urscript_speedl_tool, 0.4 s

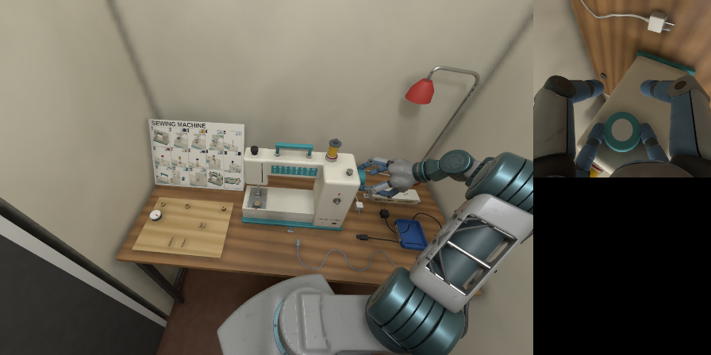R 365 600 543, -54 71 45, -65 -1 -76, 78, tips 0 -48 158, 47 0 157, 0 49 158, -49 0 158. Base. Head -26 47. Camera 1531, 0 74 68, 100 0 0

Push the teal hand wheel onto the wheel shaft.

speedl(in_tool([-0.014, 0.014, 0.015, 0.00, 0.00, 0.00]), a=5)
rq_move(155)
set_thumb([0.000, 0.000, 0.000])
set_index([0.000, 0.000, 0.000])
set_middle([0.000, -0.003, -0.003])
set_ring([0.003, 0.000, 0.000])
set_base([0.000, 0.000, 0.000])
set_head([0.00, 0.00])
